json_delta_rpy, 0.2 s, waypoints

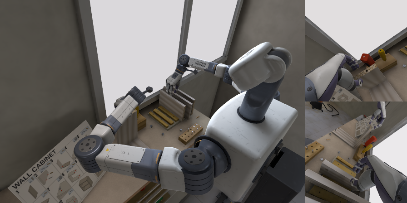R 617 -333 200, 0 0 -100, 3 100 0, 25, tips 15 27 124, 24 67 125, 6 67 125, -10 40 67, -21 39 60. L 603 64 272, 5 -5 -100, -100 2 -5, 36, tips 15 -21 124, 23 -72 126, 6 -72 125, -10 -40 66, -22 -39 60. Base. Camera -71 545 1031, 54 -55 -64, -69 -73 4

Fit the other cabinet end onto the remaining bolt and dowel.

{"right": {"position": {"x": -1.1, "y": 0.9, "z": -27.0}, "thumb": {"thumb_x": 0.0, "thumb_y": 0.1, "thumb_z": 0.2}, "index": {"index_x": 0.0, "index_y": 0.3, "index_z": 0.0}, "middle": {"middle_x": 0.0, "middle_y": -0.6, "middle_z": 0.0}, "ring": {"ring_x": 0.0, "ring_y": 0.0, "ring_z": 0.3}, "little": {"little_x": 0.3, "little_y": 0.0, "little_z": 0.2}}, "left": {"position": {"x": -0.1, "y": -0.1, "z": 0.2}, "thumb": {"thumb_x": -0.3, "thumb_y": 0.7, "thumb_z": 0.0}, "index": {"index_x": -0.4, "index_y": -0.7, "index_z": 0.0}, "middle": {"middle_x": -0.1, "middle_y": -0.7, "middle_z": -0.1}, "ring": {"ring_x": 0.0, "ring_y": -0.1, "ring_z": 0.0}, "little": {"little_x": 0.1, "little_y": 0.0, "little_z": 0.1}}, "base": {"forward": 0.0, "left": -0.5, "turn_left": 0.0}}
